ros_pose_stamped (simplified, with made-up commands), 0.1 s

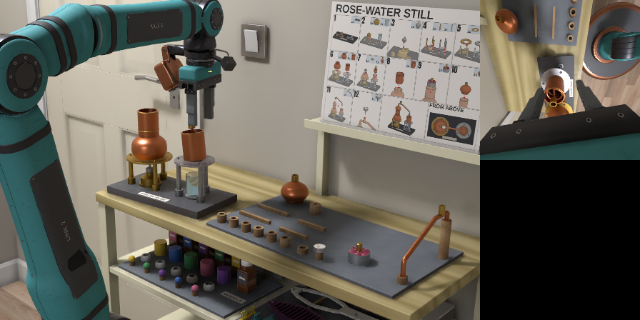R 418 140 227, 0 1 -100, -91 -42 -1, 62. Camera -443 -1133 598, 58 76 -29, 79 -61 0
pose: {position: {x: 0.4178, y: 0.1402, z: 0.2269}, orientation: {x: -0.844, y: 0.536, z: 0.003, w: 0.006}}
gripper: {position: 0.0616}

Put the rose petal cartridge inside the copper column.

pose: {position: {x: 0.4309, y: 0.0710, z: 0.2124}, orientation: {x: -0.844, y: 0.537, z: 0.000, w: 0.002}}
